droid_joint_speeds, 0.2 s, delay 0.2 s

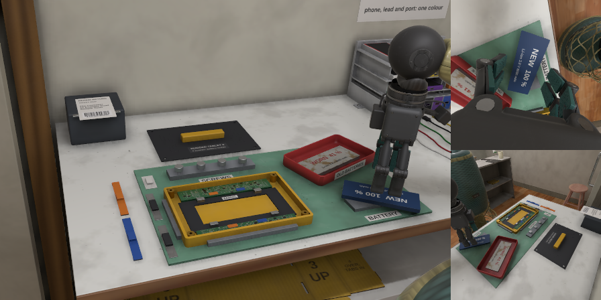R joints 104 63 93 123 -76 -99 -172, 588 -268 62, 0 1 -100, -81 59 1, 78. Torso joints 393. Camera -31 285 513, 82 -31 -47, -33 -94 5

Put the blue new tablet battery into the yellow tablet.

[-0.05, 0.00, -0.07, 0.03, -0.08, 0.09, 0.01, 0.42, 0.000]
